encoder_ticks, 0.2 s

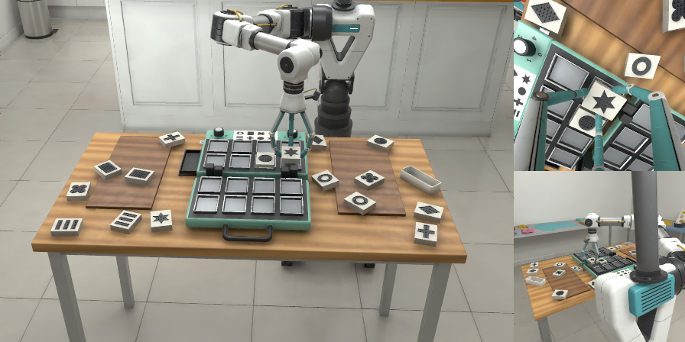R joints 117 37 -100 90 102 -90 51, 699 -197 81, 1 0 -100, 100 1 1, 55, tips 0 -30 197, 32 17 199, -31 17 199. Torso joints 201. Base. Camera 2240 -231 976, -85 -4 -53, -5 100 0
3381,2470,910,3068,3206,1027,2630,55,0,-30,197,32,17,199,-31,17,199,201,0,0,2048

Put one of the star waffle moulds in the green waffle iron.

3370,2482,909,3088,3191,1049,2638,40,0,-22,196,9,10,194,-8,9,194,201,0,0,2048
